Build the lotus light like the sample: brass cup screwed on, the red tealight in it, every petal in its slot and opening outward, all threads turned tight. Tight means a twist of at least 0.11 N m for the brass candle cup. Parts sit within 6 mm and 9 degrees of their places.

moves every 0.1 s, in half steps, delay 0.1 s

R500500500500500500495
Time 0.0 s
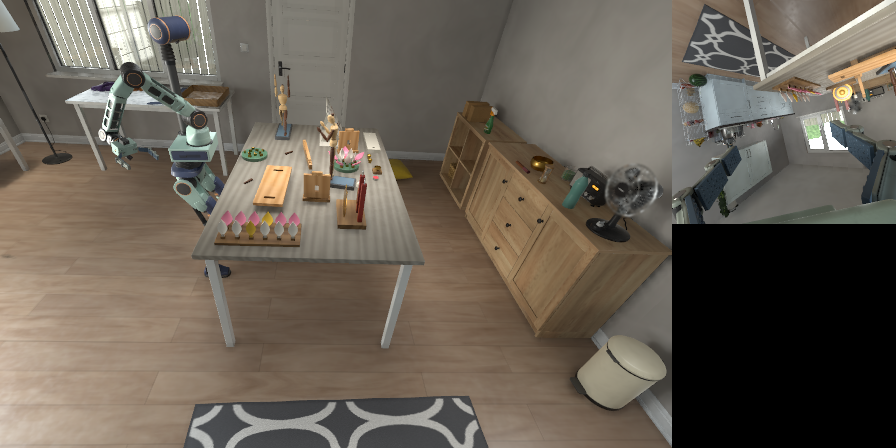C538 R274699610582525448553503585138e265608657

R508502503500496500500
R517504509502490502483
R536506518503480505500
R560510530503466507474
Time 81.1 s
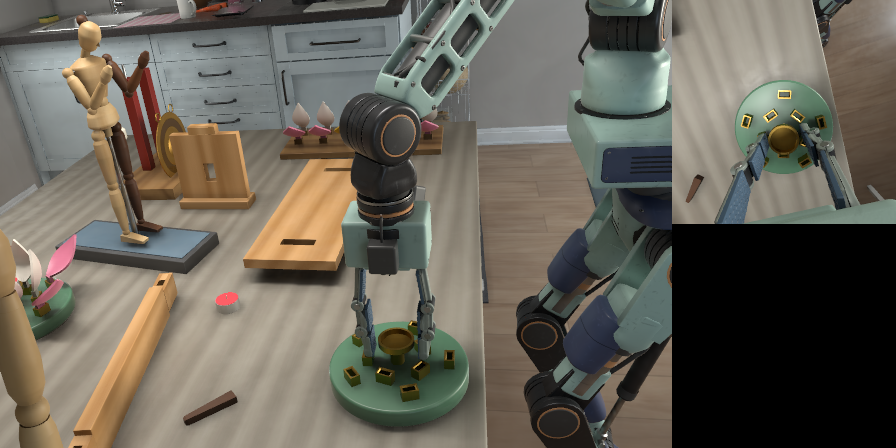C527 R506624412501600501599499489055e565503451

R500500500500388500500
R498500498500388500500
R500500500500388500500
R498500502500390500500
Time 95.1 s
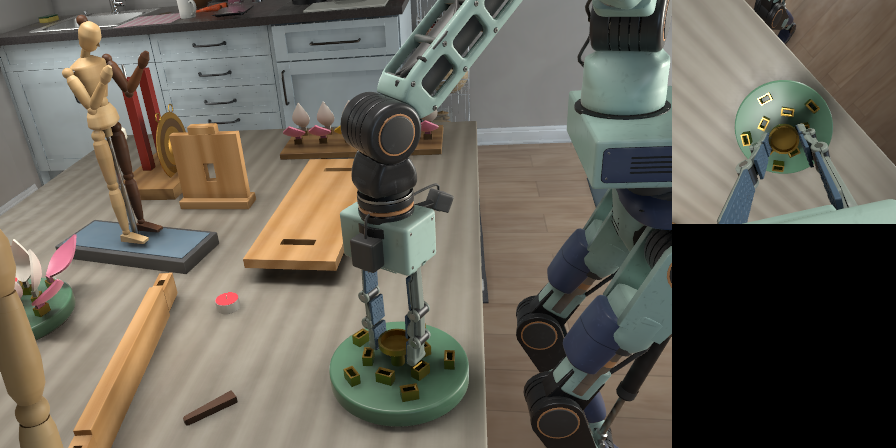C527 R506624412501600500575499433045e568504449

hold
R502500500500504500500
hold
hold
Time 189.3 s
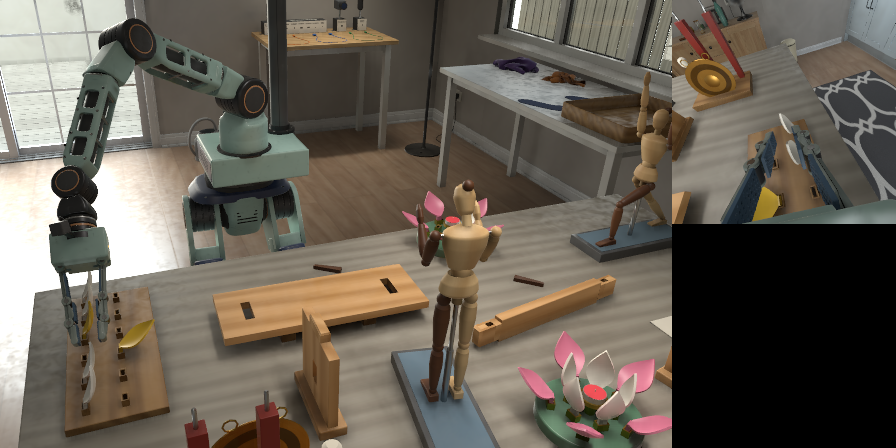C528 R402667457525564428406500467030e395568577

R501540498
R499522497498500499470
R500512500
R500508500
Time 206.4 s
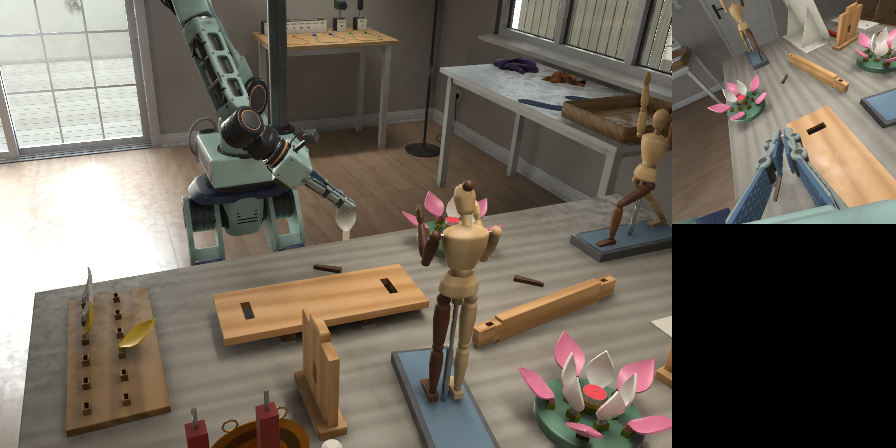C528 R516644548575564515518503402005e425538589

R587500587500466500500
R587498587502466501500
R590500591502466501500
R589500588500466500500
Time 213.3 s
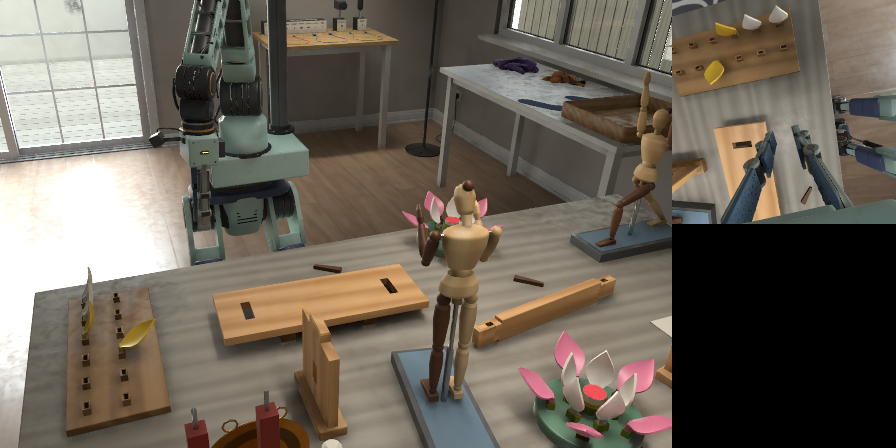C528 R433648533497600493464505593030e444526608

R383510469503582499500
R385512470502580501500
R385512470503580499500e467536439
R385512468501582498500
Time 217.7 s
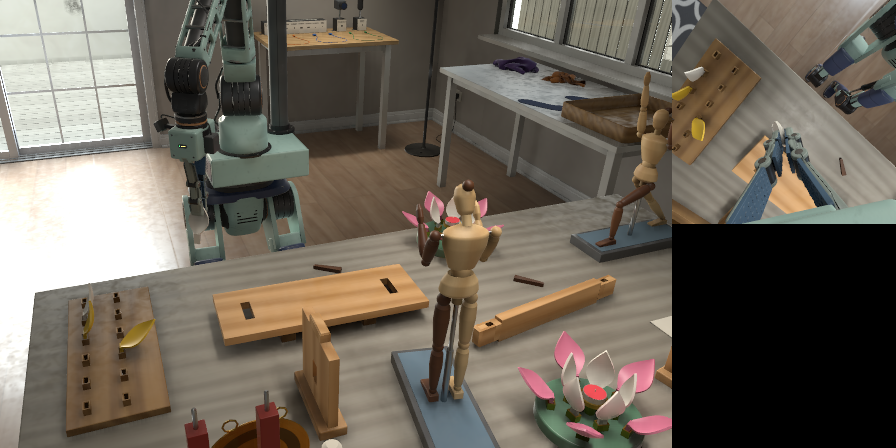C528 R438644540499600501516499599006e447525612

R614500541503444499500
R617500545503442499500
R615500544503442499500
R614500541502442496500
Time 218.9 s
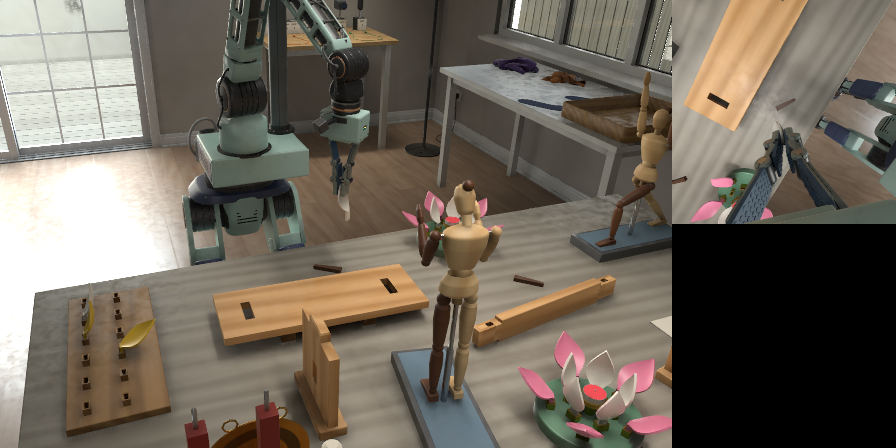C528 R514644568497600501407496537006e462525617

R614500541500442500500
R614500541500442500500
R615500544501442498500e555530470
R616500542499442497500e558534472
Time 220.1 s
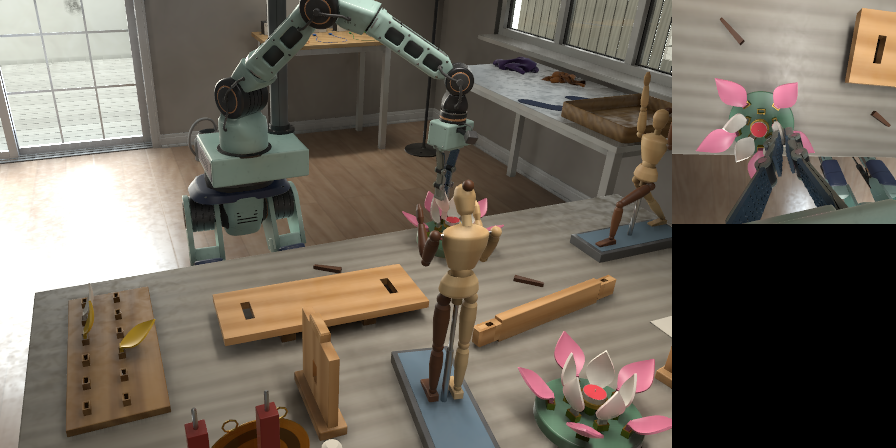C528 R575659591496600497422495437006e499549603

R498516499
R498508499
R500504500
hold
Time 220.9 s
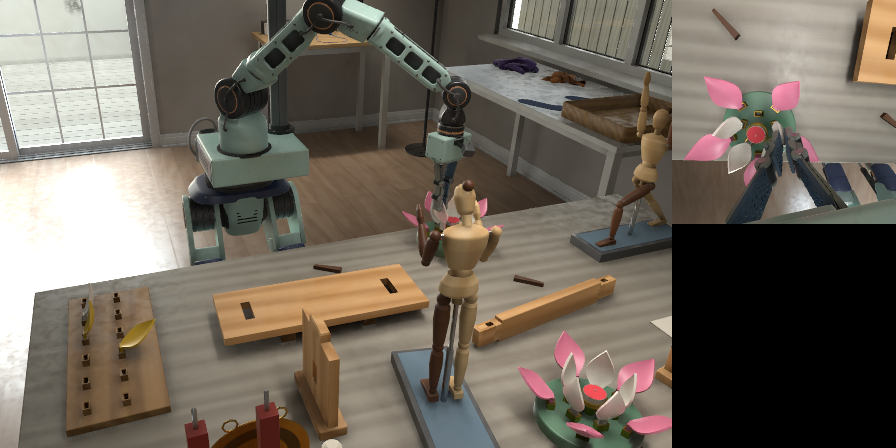C528 R574665591497600498422496437006e501551602

R499524502
R502528501
R502524501
R500516500
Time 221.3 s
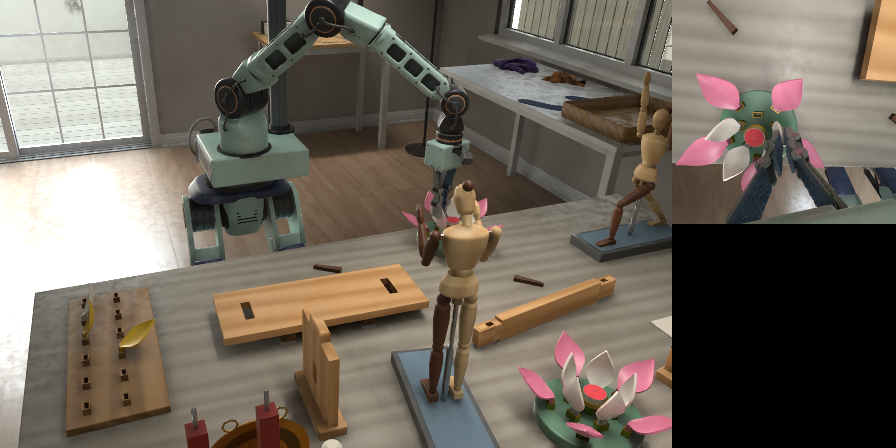C528 R574670591497600498422497437006e502552601

R498508499499500497500
R498506499
R500504500500500500500
hold
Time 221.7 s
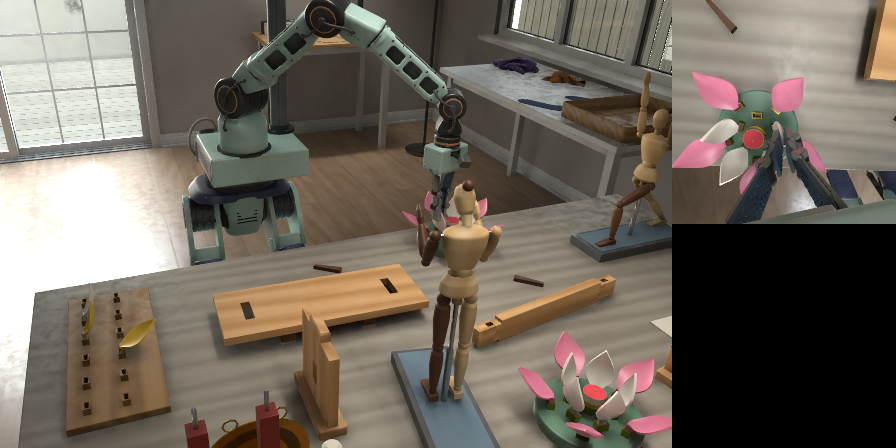C528 R574672592499600498422498437006e502553601

hold
hold
R500504500500500500524
hold
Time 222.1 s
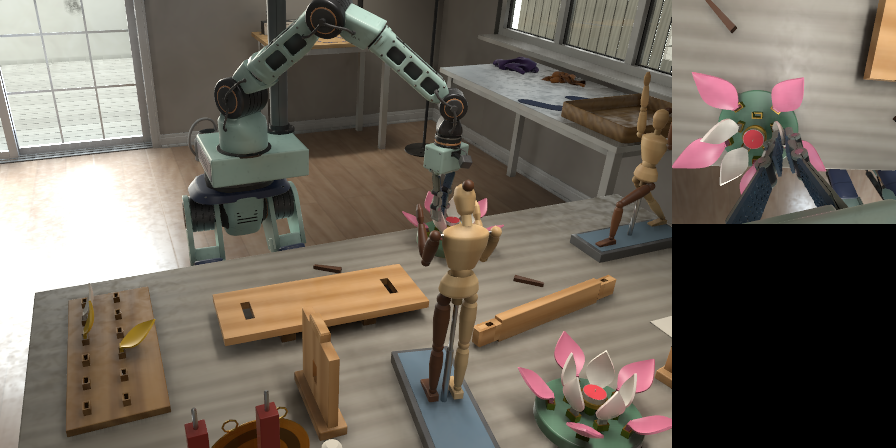C528 R574672591498600498422498437006e503553601

hold
hold
hold
hold
R500492500
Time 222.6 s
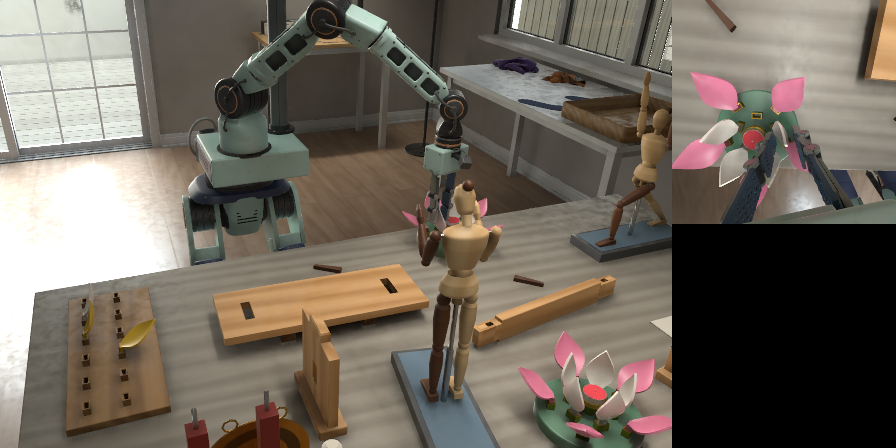C528 R574672592498600498422498437030e503553601

R500480500
R498456499
R496430498500502500500
R474422489500514500500
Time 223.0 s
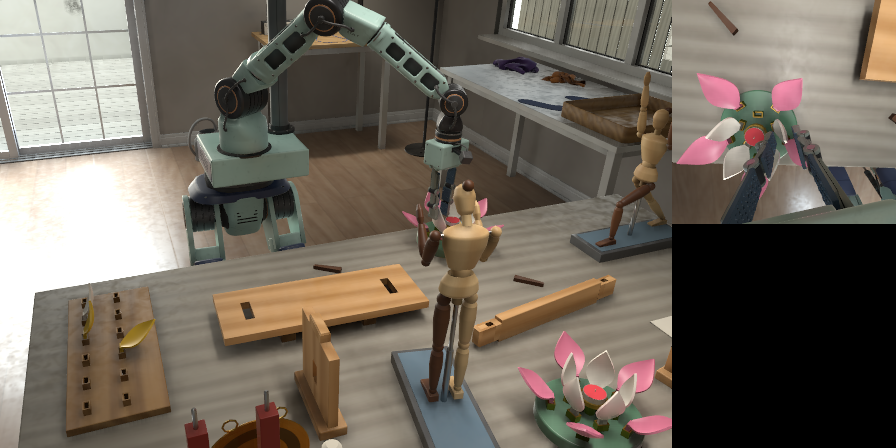C528 R574667591498600498422498437030e501551602

R440436472500532500500
R411460459502546501500e430450503
R396484453502552501500
R391498449502556501500
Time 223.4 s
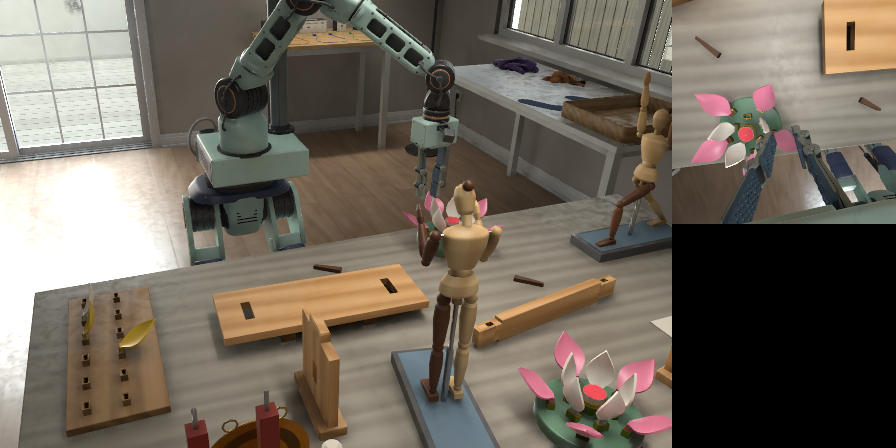C528 R562654586498600499410498456030e489540604

R391500449500558500500
R387500448500558500500
R389500449501558503500
R390500450501558503500
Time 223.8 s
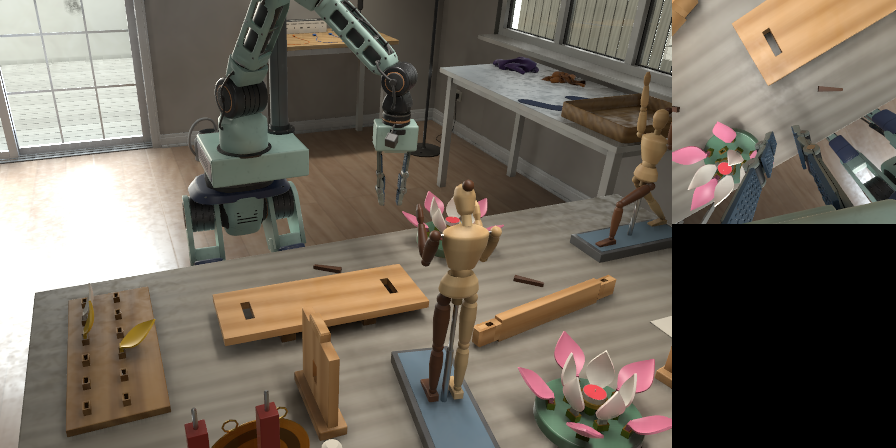C528 R538653574499600500400499498030e475532607

R387500448500558500500
R387500448500558500500
R387500448501558503500
R391500449501556503500
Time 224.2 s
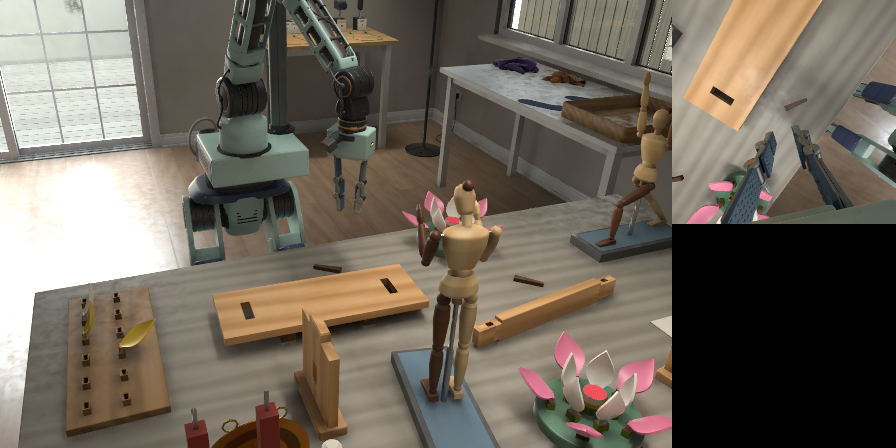C528 R513653563499600501409499542030e464528610

R390500448499558502500
R389500449499556502500
R390500450500556500500
R389500449499558502500
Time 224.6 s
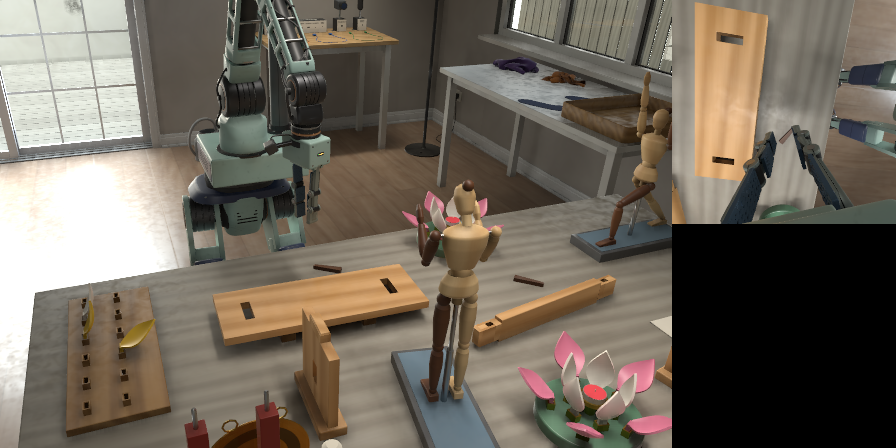C528 R488653551499600502436498577030e458527610

R389500449499558502500
R389500449499558502500
R388500447499558502500
R389500449499556502500
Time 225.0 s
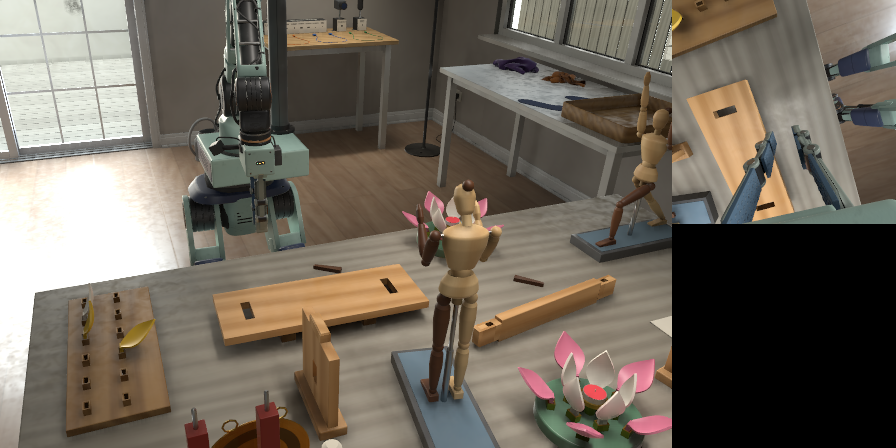C528 R464653540500600502476498597030e453527606

R390500450499556502500e474514463
R389500449499558502500
R387502448499558502500
R391502449497556501500
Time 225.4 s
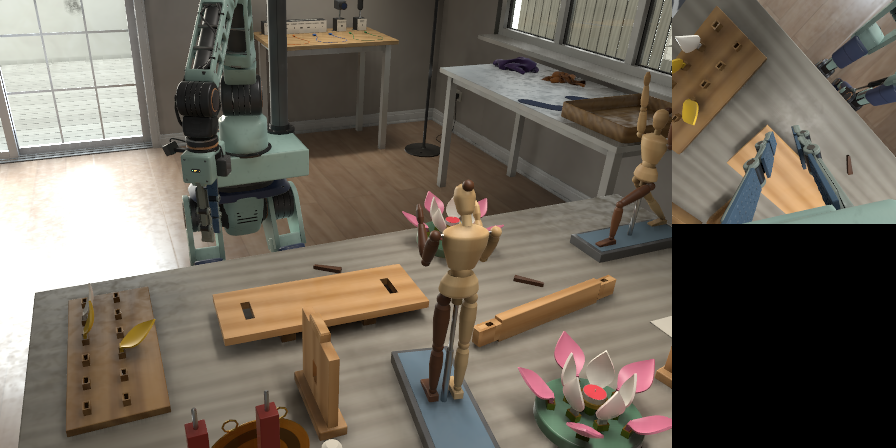C528 R439653529501600502521498598030e448531597

R390500448497558501500
R389498449499558502500
R389500449499556502500
R387502448499556502500
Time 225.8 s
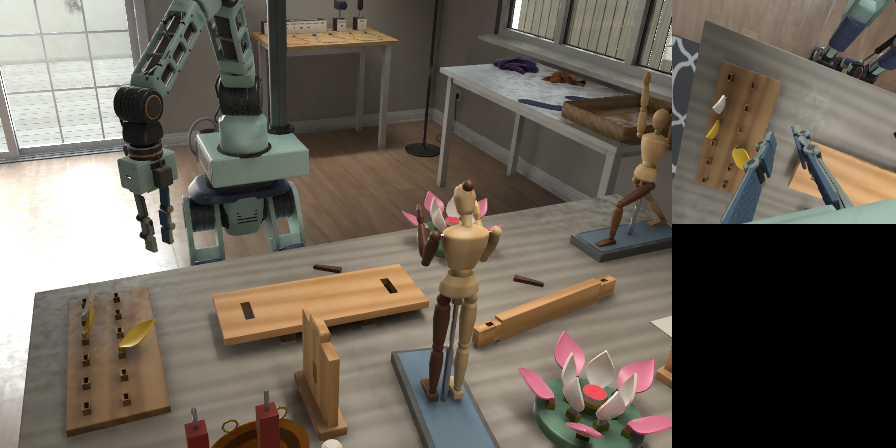C528 R415653517501600501561498580030e442538586

R387504448499558502500
R402516454497552501500
R424538464497540501500
R449546477498526504500
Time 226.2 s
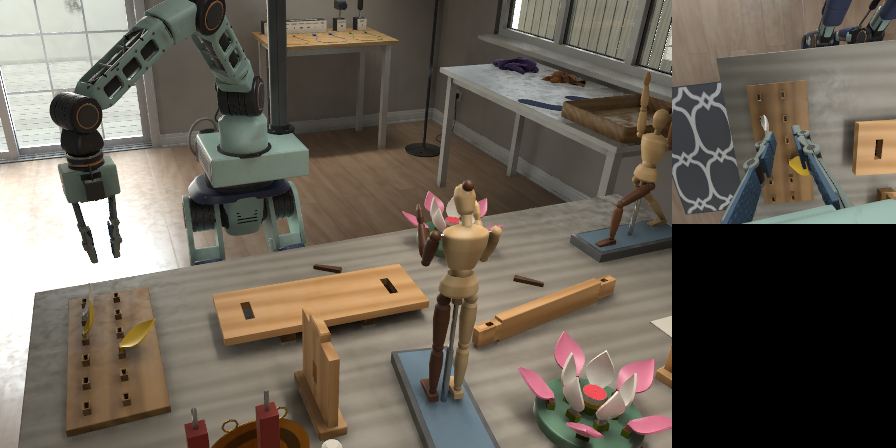C528 R391655506502600501588498547030e433550573

R479540489499512502500
R497522496
R502512501
R502506501
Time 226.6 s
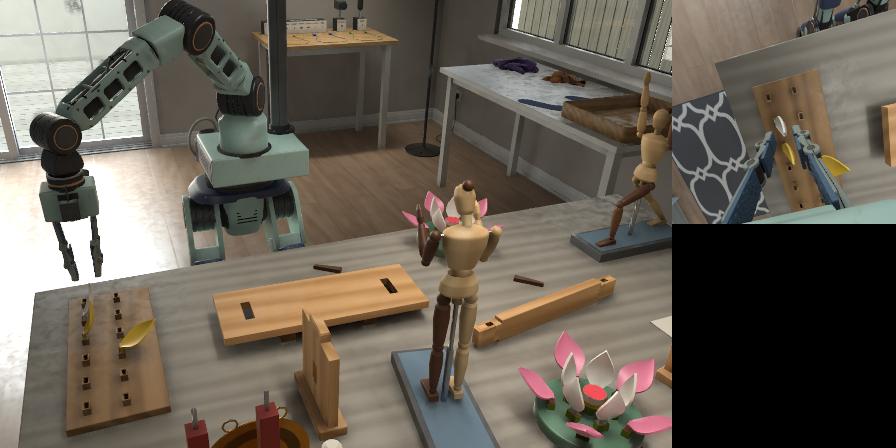C528 R384663503501600501593499536030e429557568

hold
R500500500
hold
hold
hold
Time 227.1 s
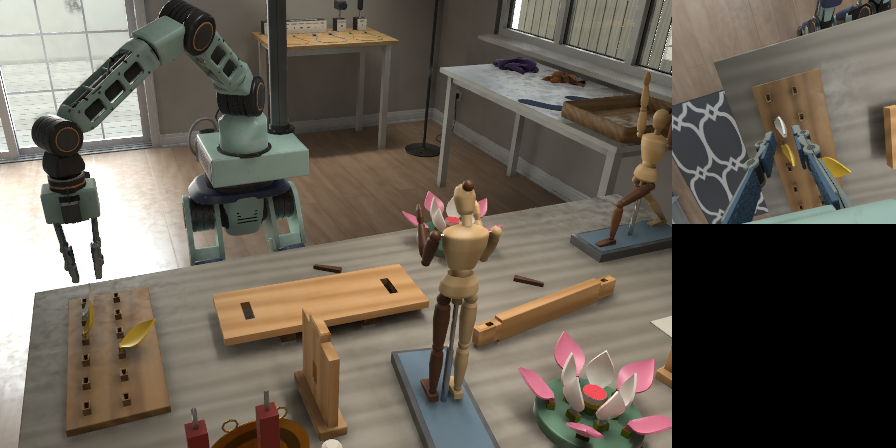C528 R384664503501600500593499536030e430557568

R500510500
R501522498
R503538499499500502500
R502546501
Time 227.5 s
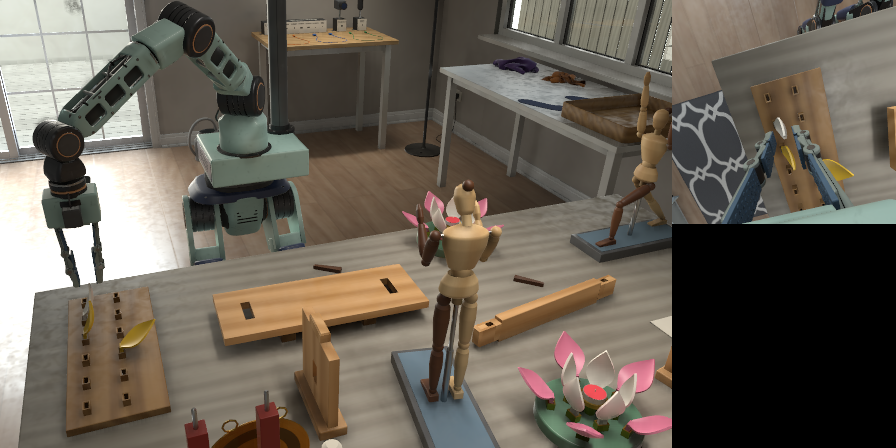C528 R384667503501600500593499536030e429558567

R502538501
R500524500500500500470
R501512498
hold
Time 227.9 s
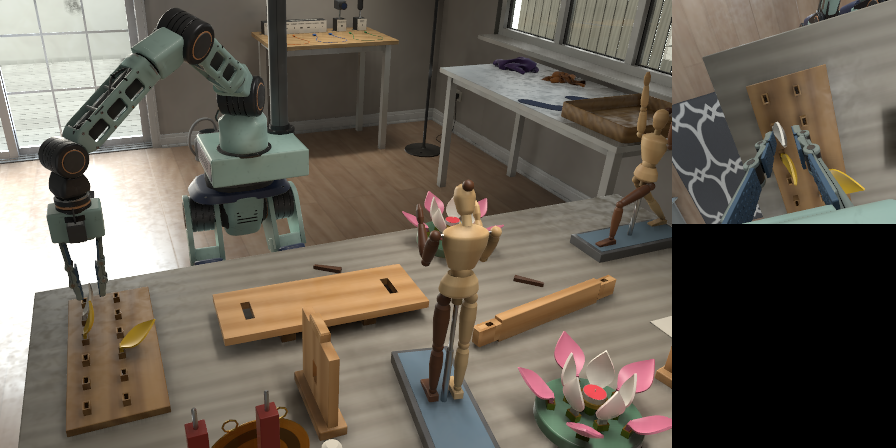C528 R384674503500600500593500536028e429561565

R500502500
hold
hold
R502488501
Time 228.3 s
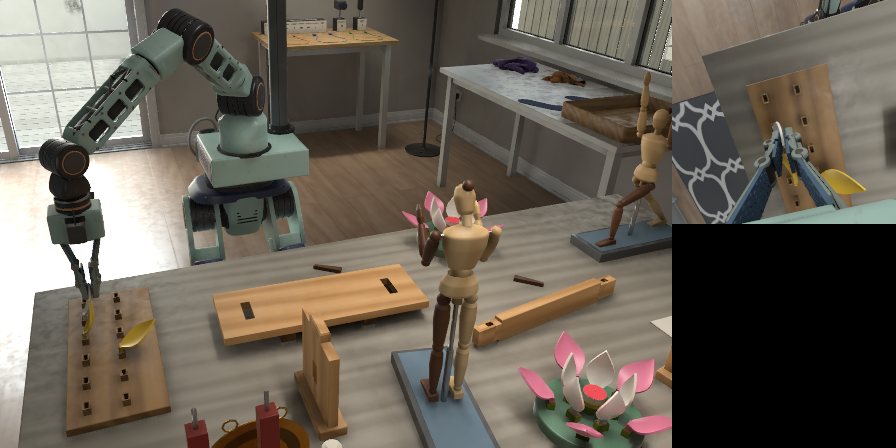C528 R384675503500600500593500536006e429561565

R502470501
R502440501500500500500
R500418500
R500404500e502464530
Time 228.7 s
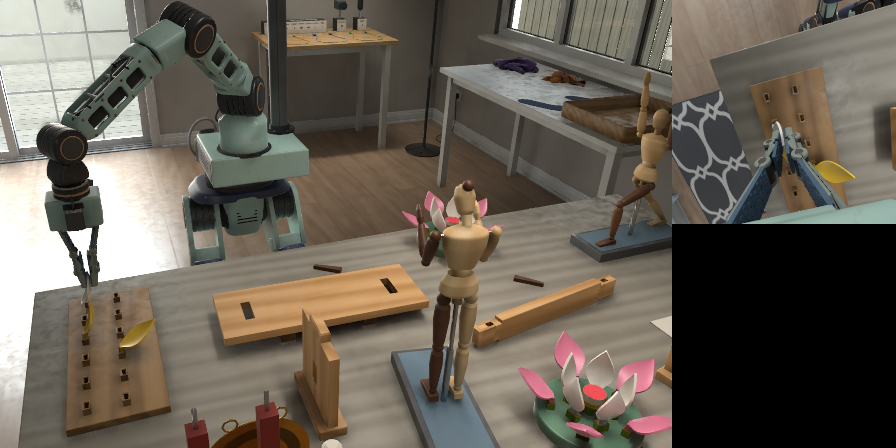C528 R385665503500600499593500536006e430558567

R507400504501494498500
R536418517501474498500
R573446530502454501500
R600472538502438501500
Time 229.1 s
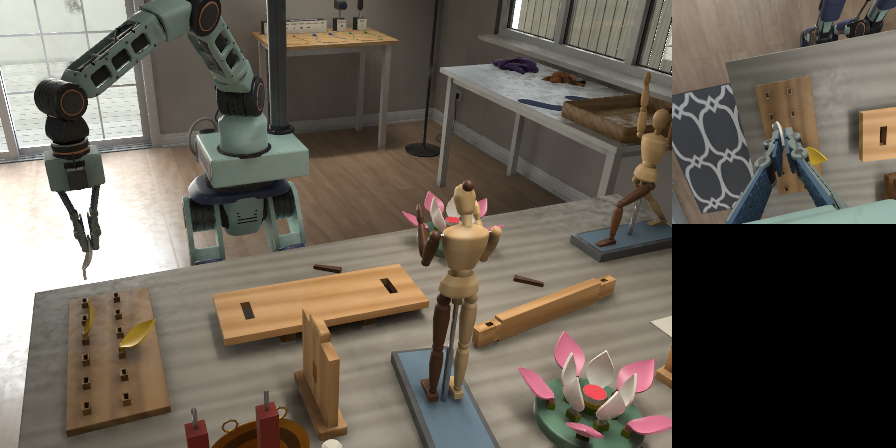C528 R390646505501600499587500549006e432549575

R609492542503430499500
R611500543501428498500
R616502546501424498500
R616500546503426499500
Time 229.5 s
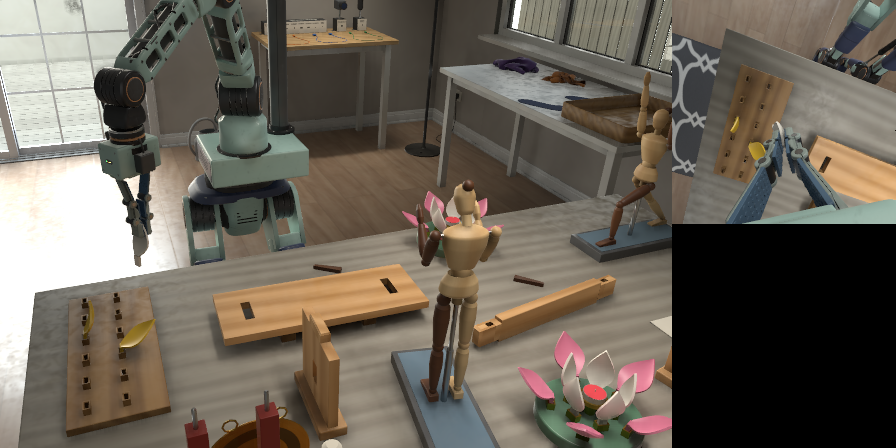C528 R414644515500600500550500587006e441537587

R614500545503426499500
R612500544501426498500
R614500545501426498500
R612500544503428499500
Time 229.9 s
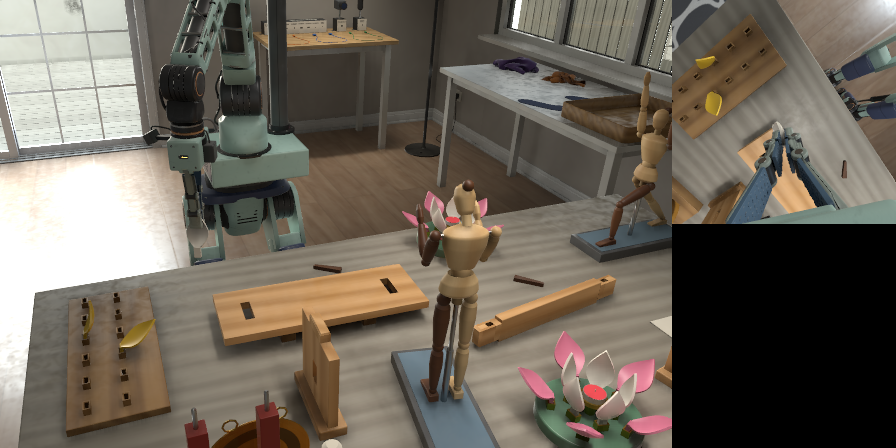C528 R440644525500600500494500600006e447530599

R612500544503428499500
R614500545501426498500
R612500544501428498500
R616500546503426499500
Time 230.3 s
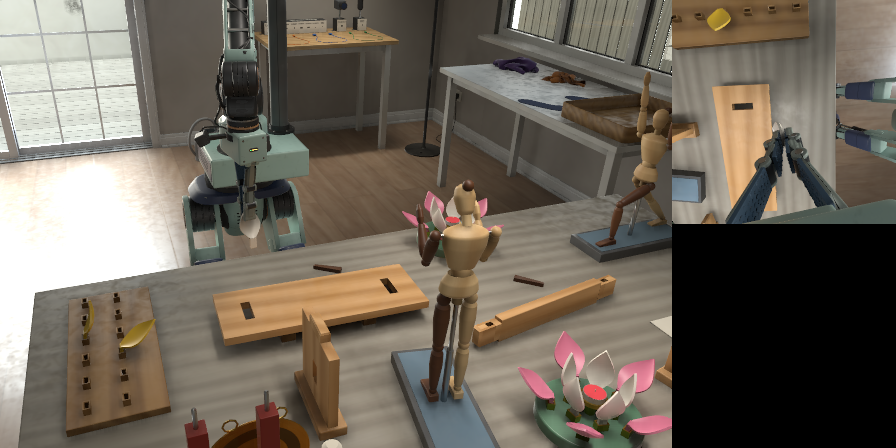C528 R465644535500600501441499581006e451527607

R614500545502426501500
R614500545500426500500
R612500544501426498500
R614500545501426498500
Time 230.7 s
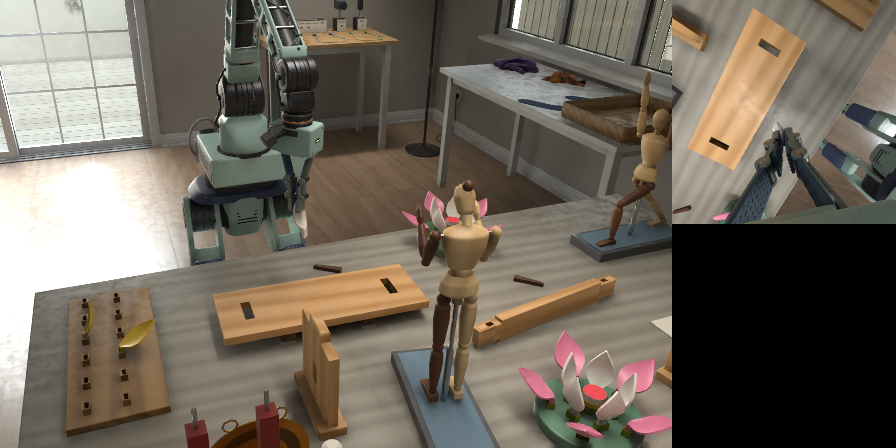C528 R490644546498600501407498536006e456526610

R614500545501428498500
R612500544501428498500
R612500544501428498500
R614500545500426500500e534516475
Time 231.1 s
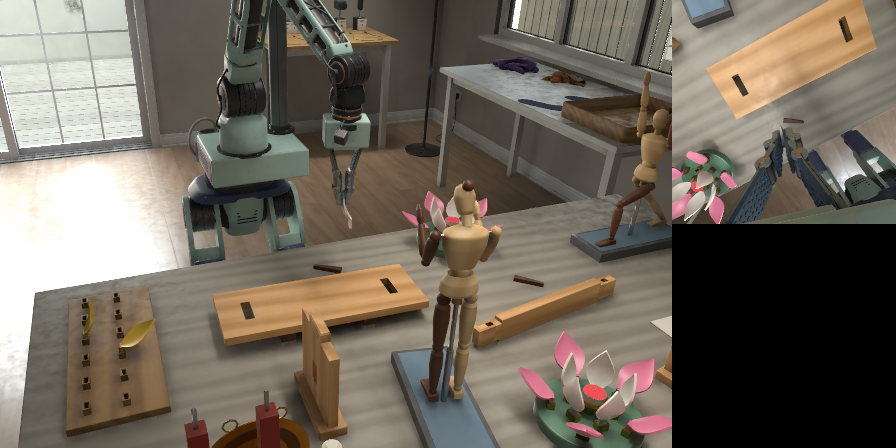C528 R515644556498600500402498480006e462528609

R616500546500424500500
R614500545501426498500
R616500546501426498500
R612500544500428500500
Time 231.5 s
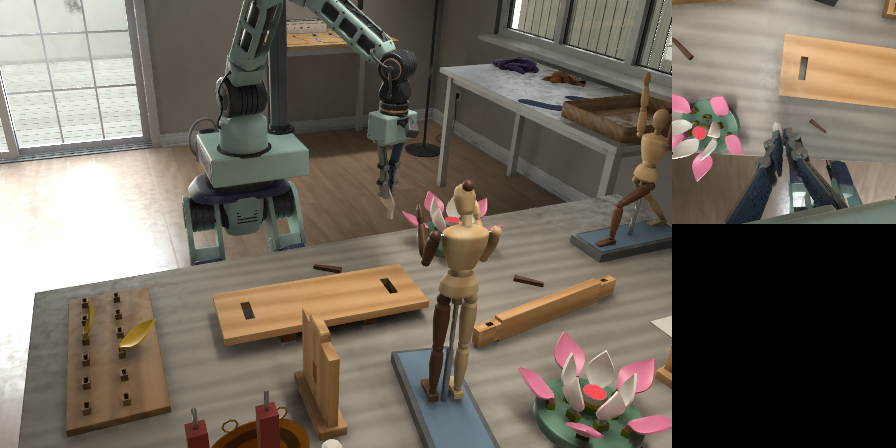C528 R540644566497600500429498430006e471533603

R616500546498426499500
R614500545499426497500
R616500546501426498500
R614502545501428498500
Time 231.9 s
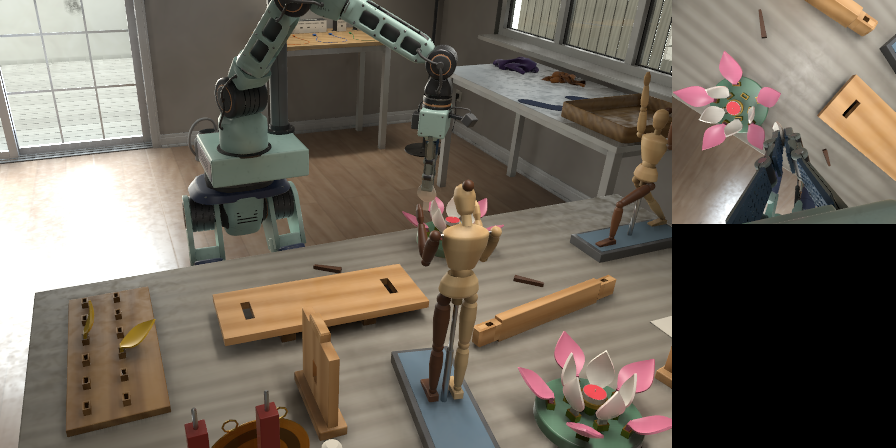C528 R565644576498600498478498403006e485541598

R612506544499428497500
R593528538499438497500
R569554528498454499500
R538574514499476497500
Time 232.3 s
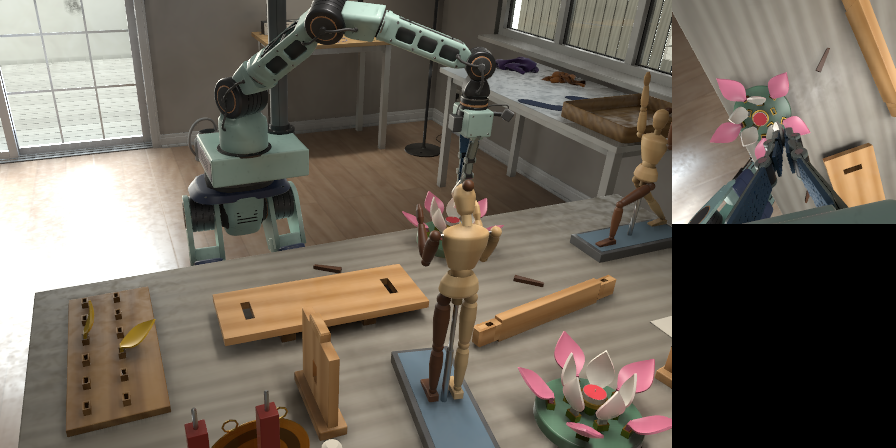C528 R588648586499600498527498404006e502555597

R512580504499492497500
R498560499
R496536498
R498518499
